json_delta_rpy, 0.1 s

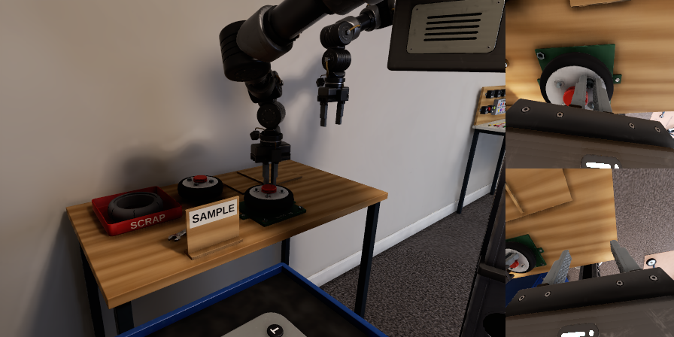R 440 -300 1066, 0 0 -100, -26 -96 0, 70. L 485 4 914, 0 0 -100, -53 -85 0, 13. Base. Camera -46 770 1255, 59 -75 -30, -79 -62 1

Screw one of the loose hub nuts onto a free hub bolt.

{"left": {"position": {"x": -0.8, "y": -0.6, "z": 0.0}, "rotation": {"roll": 0.1, "pitch": 0.0, "yaw": -11.8}, "grip": 0.09}}
